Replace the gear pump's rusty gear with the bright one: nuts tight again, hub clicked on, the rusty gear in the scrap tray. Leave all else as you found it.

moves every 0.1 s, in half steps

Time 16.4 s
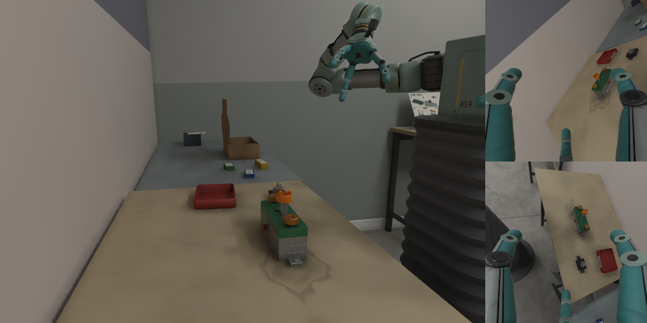C513 R573497472470576443413503550142t500418647i571541647m429541647e574496557 L582503356411511544545522587142t500582647i571459647m429459647e695531319

R501498501 L503496503
Re506494509
Re518478527
Re528462540
Re539450546
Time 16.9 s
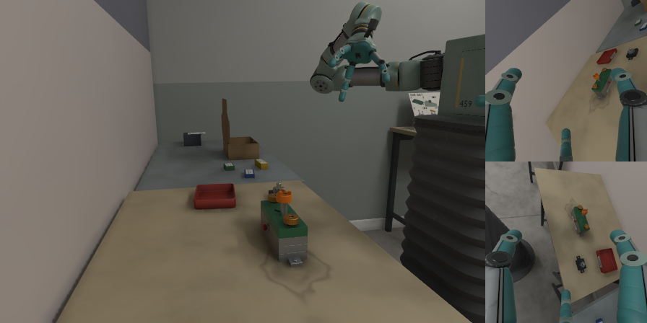C513 R573497472470577443413503550142t500418647i571541647m429541647e576493560 L582502356411511544545521587142t500582647i571459647m429459647e695531319

Re539450546
Re539450540
Re539450537
Re539450534
Re539450531
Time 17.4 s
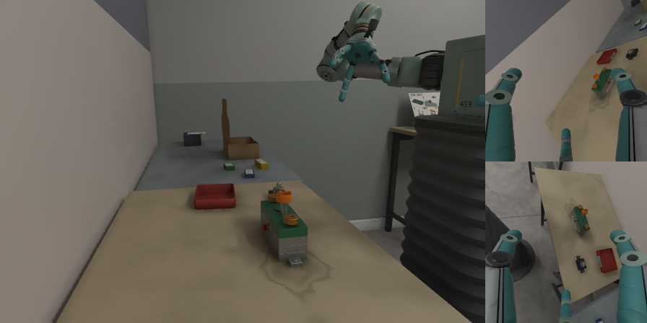C513 R573497472470577443413503550142t500418647i571541647m429541647e584483568 L582502356411511544545521587142t500582647i571459647m429459647e695531319

Re537452526 L503498500
Re534454520
hold
hold
Re507492504
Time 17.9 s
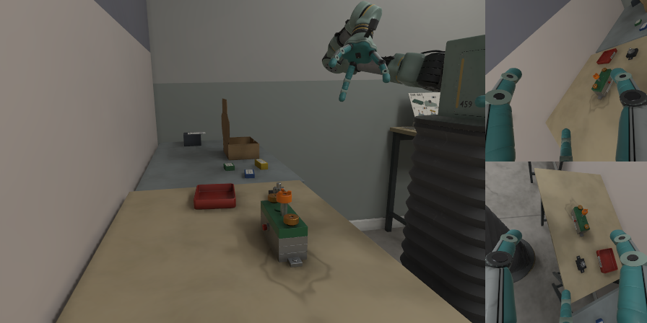C513 R573497472470576443413503550142t500418647i571541647m429541647e590475572 L582503356411511544545521587142t500582647i571459647m429459647e695531319

hold
hold
hold
hold
B501502500
B505510500
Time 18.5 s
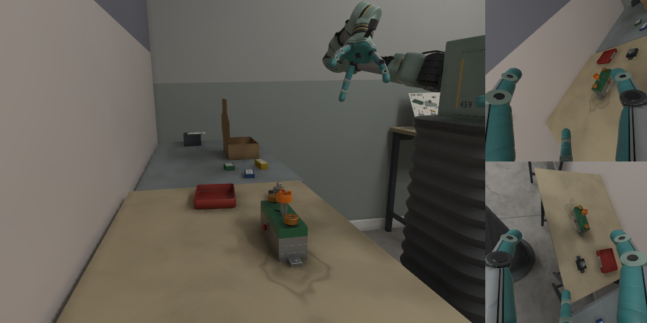C513 R573497472470576443413504550142t500418647i571541647m429541647e590474572 L582502356411511544545521587142t500582647i571459647m429459647e695531318

B512523500
B518536500
R499498482 B524546500
B527554500
B530558500
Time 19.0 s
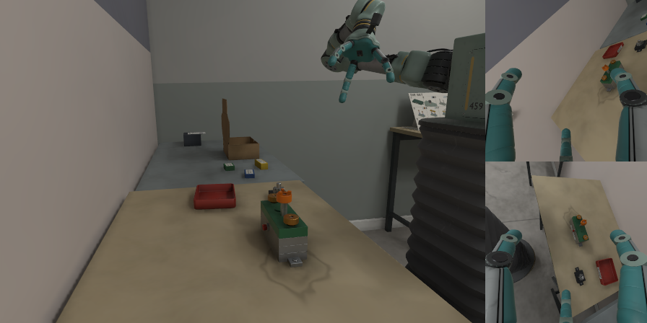C513 R567497452470576443413504549142t500418647i571541647m429541647e584474551 L577503336411511543545521587142t500582647i571459647m429459647e689532299

B529558500
B528554500
B524548500
B520539500
B514528500
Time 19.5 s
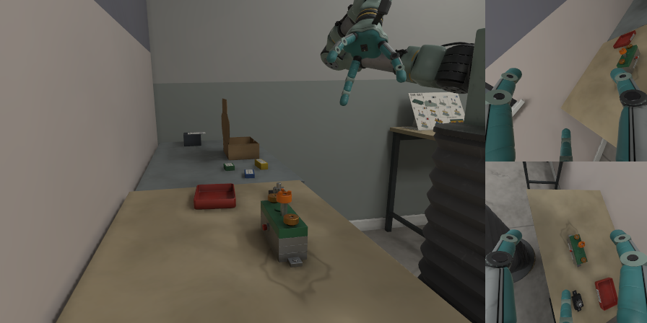C513 R559497423470577443413503550142t500418647i571541647m429541647e578474524 L569503307411511544545521587142t500582647i571459647m429459647e681531270

B508515500
hold
hold
hold
hold
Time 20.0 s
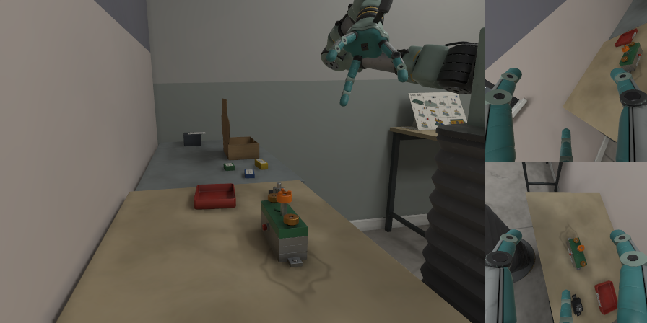C513 R559497421470576442413504550142t500418647i571541647m429541647e577474521 L568502305411511544545522587142t500582647i571459647m429459647e680531266

hold
hold
hold
hold
hold
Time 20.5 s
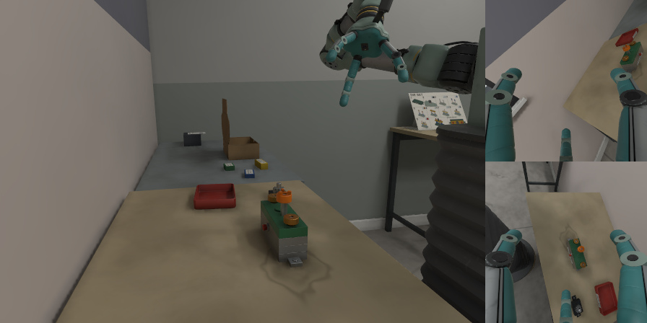C513 R558497419470577443413504550142t500418647i571541647m429541647e576474520 L567503303411511544545521587142t500582647i571459647m429459647e680531266

hold
hold
hold
R500498500500502500500t500501500i499500500m501500500
R496504499497510494500t500509500i492496500m508496500
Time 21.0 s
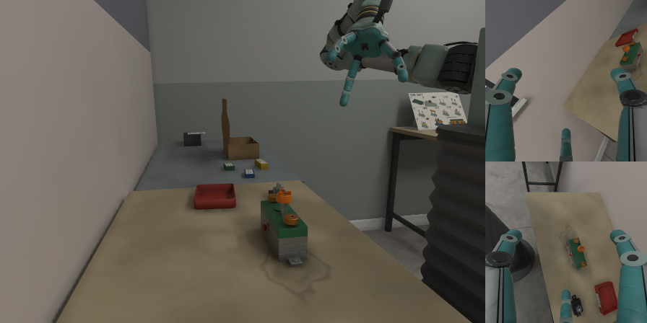C513 R558497420470576443413504550142t500418647i571541647m429541647e576474520 L568503303411511544545521587142t500582647i571459647m429459647e680531266

R489512497493522487500t500512500i490494500m510494500
R476524493487538476500t500511500i491494500m509494500
R465534490482554467500t500508499i491495499m509495499
R459540487479564462500t500506500i491495500m509495500
R455544486476570459500t500505500i491495500m509495500
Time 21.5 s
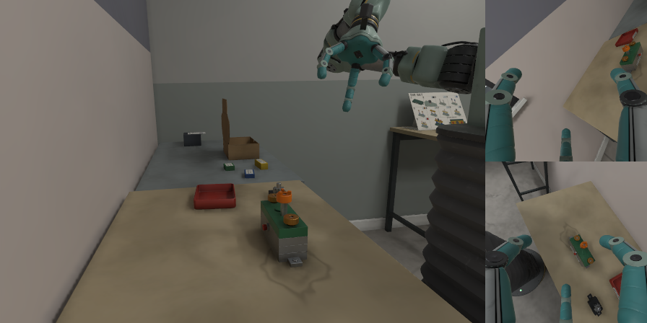C513 R553502418468577444431521569113t500434647i555532647m445532647e573477518 L568503304411511544545521587142t500582647i571459647m429459647e680531266

R455544486478572457500t500506500i490494500m510494500
R455544486478572457500t500507500i490494500m510494500
R455544486479572456500t500508500i490494500m510494500
R455544486481572455500t500508500i490494500m510494500
R455542486485572453500t500508500i490494500m510494500
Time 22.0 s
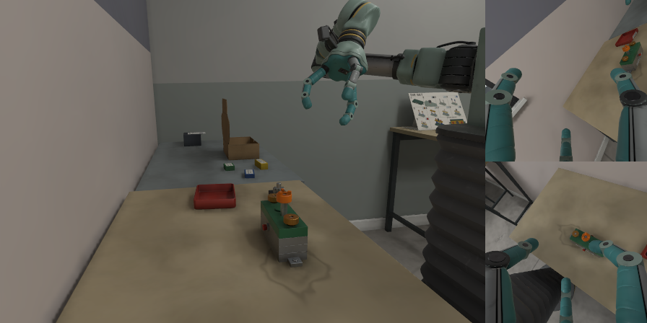C513 R543511415465579450482547586083t500445647i541523647m459523647e566482512 L568503303411511544545521587142t500582647i571459647m429459647e680531266

R455542486488572453500t500508500i490494500m510494500
R455540486493572453500t500509500i489494500m511494500
R455540486496572453500t500512500i490494500m510494500e458504443
R456538484502572453500t500512500i495497500m505497500
R458538486505572453500t500512500i496498500m504498500
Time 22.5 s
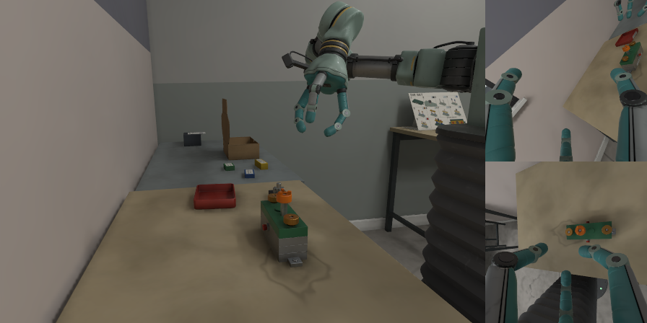C513 R534520412471588462540547578051t500461647i526515647m474515647e558484503 L568503303411511544545521587142t500582647i571459647m429459647e680531266

R458538486510572453500t500503499i495497498m505497498
R458538486514572455500t500514495i480489491m520489491
R458536486517572458500t500504500i499499500m501499500
R458536486520572461500t500512497i489494495m511494495
R459536487523574463500t500498502i510506504m490506504
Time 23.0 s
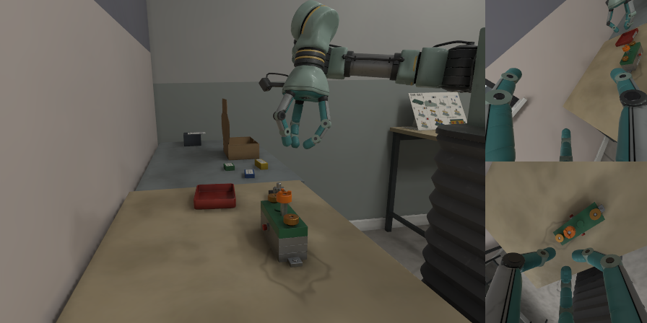C513 R525528409486597482584521549026t500474645i516509644m484509644e550483487 L568503303411511544545521587142t500582647i571459647m429459647e680531266

R462540487524572468500
R468544490523560475500
R476550493519544485500
R486550497511526492500
R494546500506514497500
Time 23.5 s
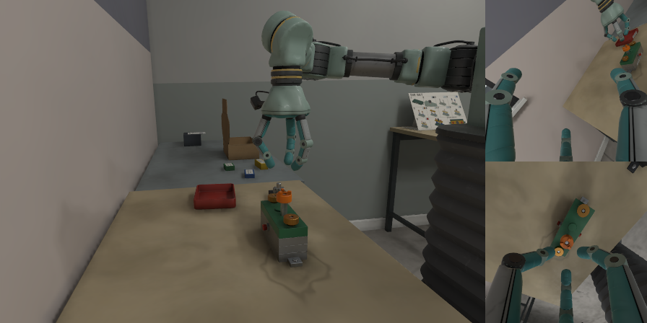C513 R519538407500600499599501514040t500472646i524514647m476514647e545484473 L568503303411511544545521587142t500582647i571459647m429459647e680531266

R500530503
hold
R503504503
hold
hold
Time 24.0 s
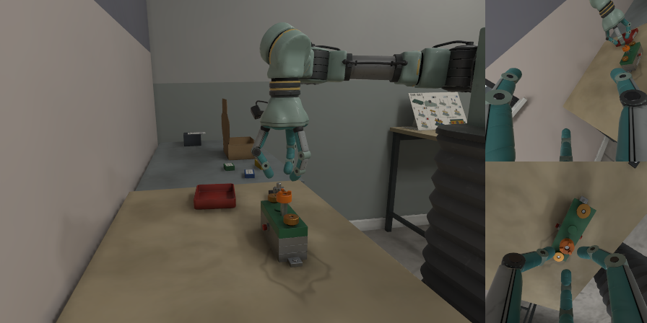C513 R519542407500600500599500512041t500472646i524514647m476514647e545487473 L568503303411511544545521587142t500582647i571459647m429459647e680531266

hold
hold
R503496503
R504496504
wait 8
R501512504
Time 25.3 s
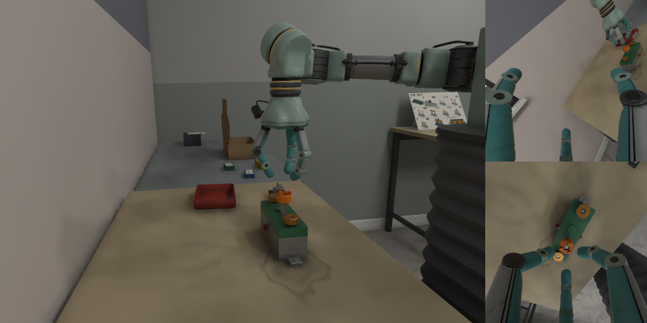C513 R519542407500600500599500512041t500472646i524514647m476514647e545487473 L568503303411511544545521587142t500582647i571459647m429459647e680531266

R501528504
R501546504
R501556504
R501554504
R501546501
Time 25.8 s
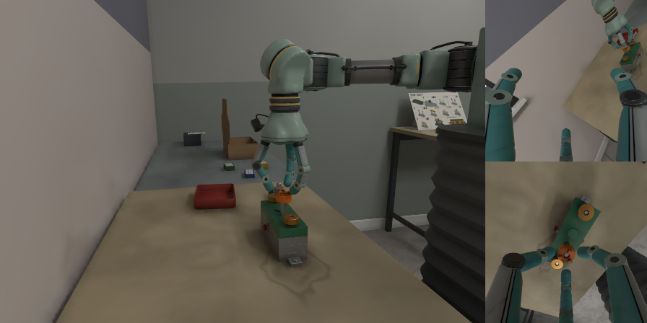C513 R519550408500600500599500512041t500472646i524514647m476514647e545492474 L568503303411511544545521587142t500582647i571459647m429459647e680531266

R501530501
R501514501500500500500
hold
hold
hold
Rt500504500i496497500m504497500
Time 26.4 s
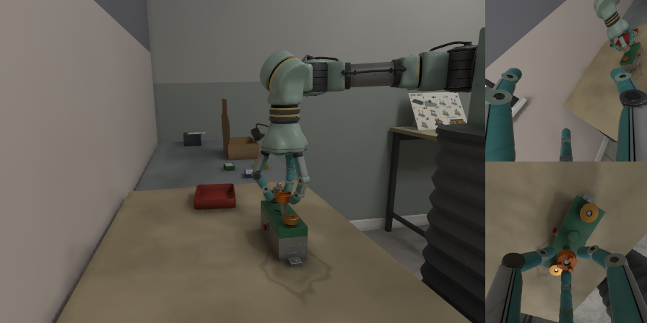C513 R519554408500600500599500512041t500472646i524514647m476514647e545495473 L568503303411511544545521587142t500582647i571459647m429459647e680531266

hold
Rt500504500i496497500m504497500
Rt500504500i496498500m504498500
Rt500504500i496498500m505498500
Rt500504501i499500500m501500500
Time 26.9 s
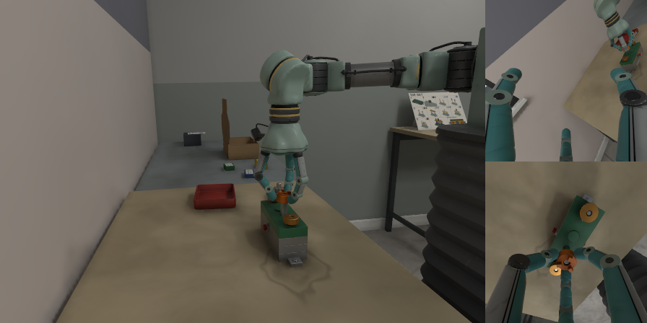C513 R519554408500600500599500512029t500478647i520511647m480511647e545495473 L568503303411511544545521587142t500582647i571459647m429459647e680531266

Rt500499500i498499499m502499499
Rt500509496i486492493m514492493
Rt500518490i475486485m525486485
Rt500525486i468483478m532482478
hold
Rt500523488i469484479
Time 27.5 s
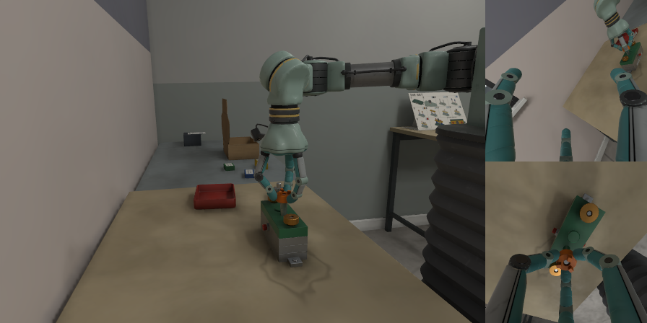C513 R519555408500600500599500512025t500480645i518510646m482510646e545495473 L568503303411511544545521587142t500582647i571459647m429459647e680531266

R503490503
R503482503
R503470503
R501458501
R507460501
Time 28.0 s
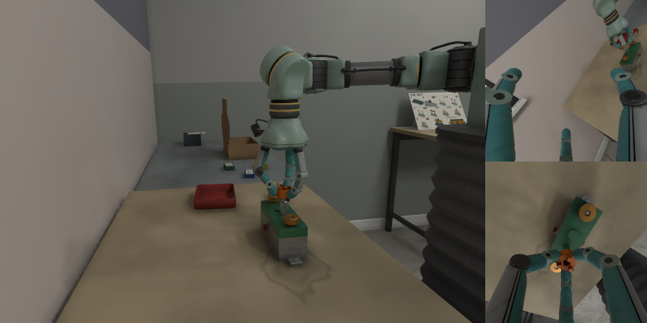C513 R519551408500600500599500512025t500480645i518510646m482510646e545493473 L568503303411511544545521587142t500582647i571459647m429459647e680531266

R517466500
R538482499
R566500496
R595520494
R617536491
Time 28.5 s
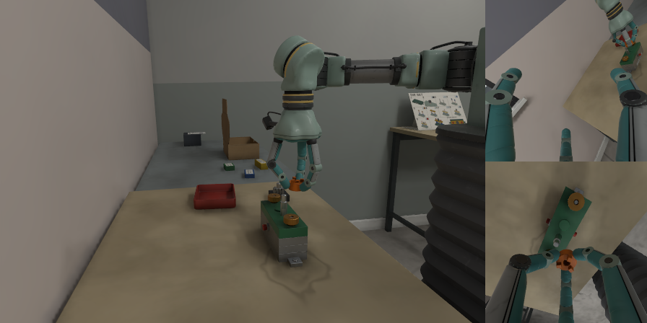C513 R527549407500600500599500512025t500480645i518510646m482510646e545492475 L568503303411511544545521587142t500582647i571459647m429459647e680531266

R617550491
R599562492
R571574495
R541586499
R520592500
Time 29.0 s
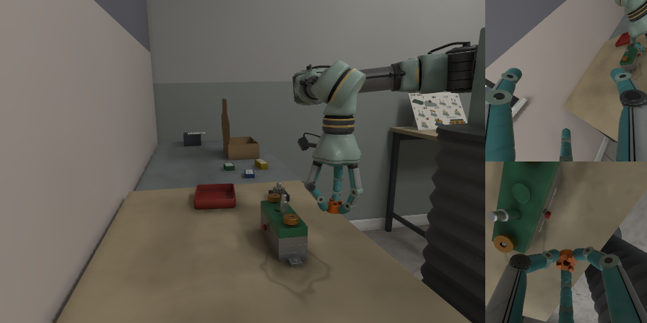C513 R545561405500600500599500512025t500480645i518510646m482510646e546502475 L568503303411511544545521587142t500582647i571459647m429459647e680531266

R508594503
R504586501
R503574503
R501552501m529482479
R503530503
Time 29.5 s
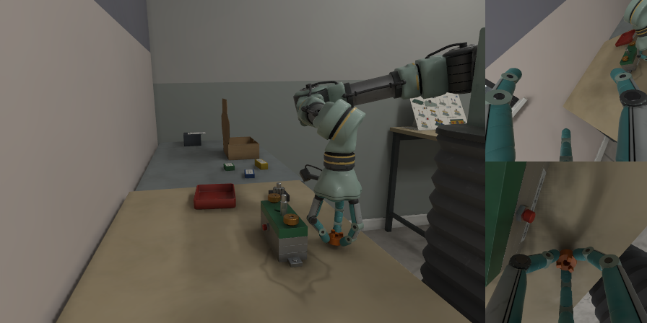C513 R546578405500600500599500512025t500480645i518510646m482510646e548513475 L568503303411511544545521587142t500582647i571459647m429459647e680531266

hold
hold
hold
hold
Rt500512495i483492492m516490492
Rt500501500i499500500m501500500
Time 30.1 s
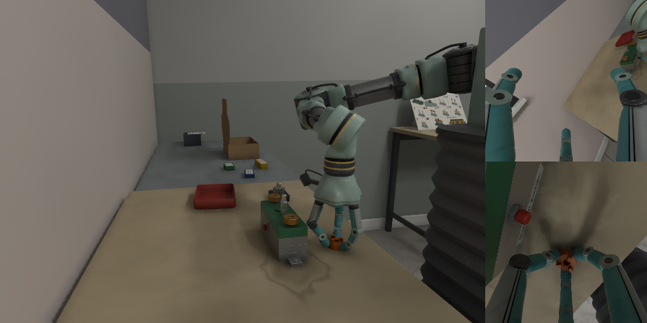C513 R546580405500600500599500512026t500480646i518510646m482510646e548514475 L568503303411511544545521587142t500582647i571459647m429459647e680531266

R501496501t500499500i501501500m499501500
Rt500498500i502501500m498501500
Rt500497499i502501499m498501499
hold
hold
Rt500499500i502501500m498501500
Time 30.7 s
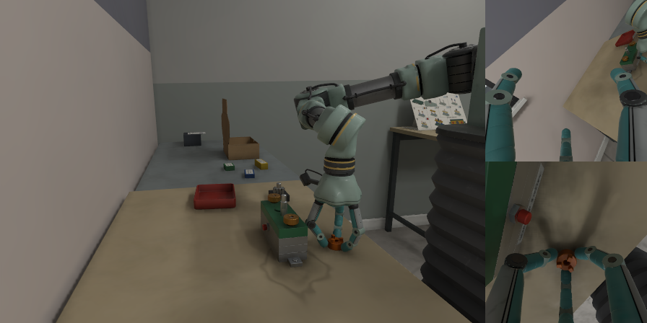C513 R546580405500600500599500512034t500476645i522512646m478513646e548514475 L568503303411511544545521587142t500582647i571459647m429459647e680531266

Rt500498501
Rt500498501i501501501
R500488503t500498501
R500474503
R500452503
R501432501
R501418501m500500501
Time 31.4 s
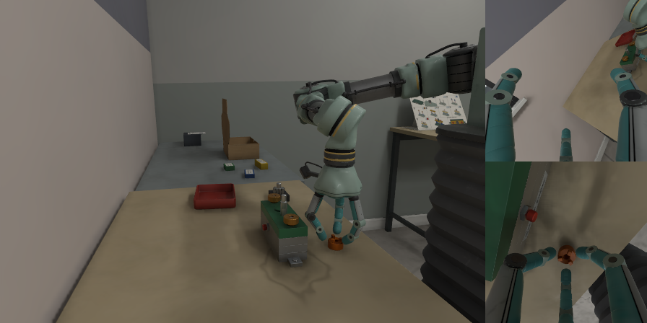C513 R546574405500600500599500512037t500473646i523513647m477513646e547510475 L568503303411511544545521587142t500582647i571459647m429459647e680531266

R503410503
R500408503499502499500
R496408501500508497500
R483414497500524494500
R468428490501546490500
